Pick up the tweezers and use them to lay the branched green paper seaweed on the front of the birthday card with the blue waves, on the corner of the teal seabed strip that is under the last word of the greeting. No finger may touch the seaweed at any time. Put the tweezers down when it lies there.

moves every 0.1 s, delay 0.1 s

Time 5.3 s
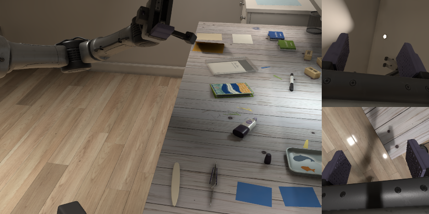C533 R469607308534581549584498445094e387609261 L505549430533443425517425564081e427610505

L521503505489502516500
L521504505489501515500
L522506504490501515500
L522507504490502516500
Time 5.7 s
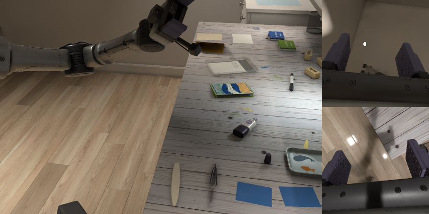C533 R469607309534581549584498445094e387609261 L514550432545441433535443574078e430612502

L522507504490502516500
L522508503489502516500
L522510502490502516500
L521511501490502516497
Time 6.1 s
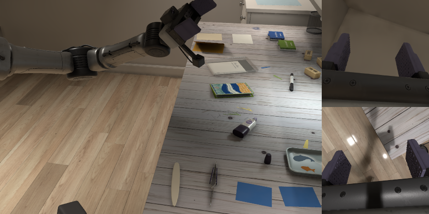C533 R469607309534581549584498445094e387609261 L524554433557443441549465580078e433614499

L521512502490502516500
L520513501490502516500
L520514500491502516500
L520514499490502516500
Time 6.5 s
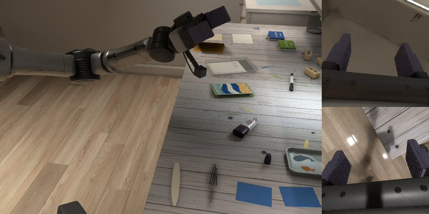C533 R469607309534581549584498445094e387609261 L533559434568449447557490582075e436615495

L519515499490502516500
L518517498491502516500
L517517498491502516500
L517518497491502517497
